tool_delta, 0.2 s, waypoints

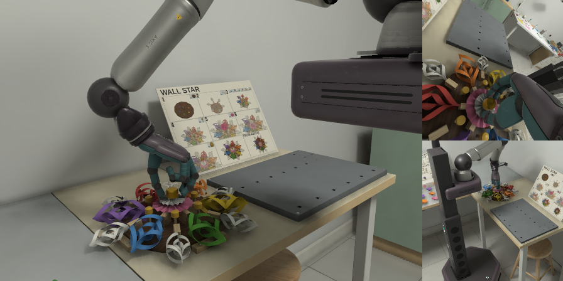R -92 276 686, 0 100 -1, 96 1 28, 33, tips 15 23 124, 24 71 125, 7 71 125, -10 41 66, -22 39 60. Base. Camera 339, -1 24 97, 100 3 0

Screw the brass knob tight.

R500500500499500424501t500500500i500500500m500500500r500500500l500500500 B500500500
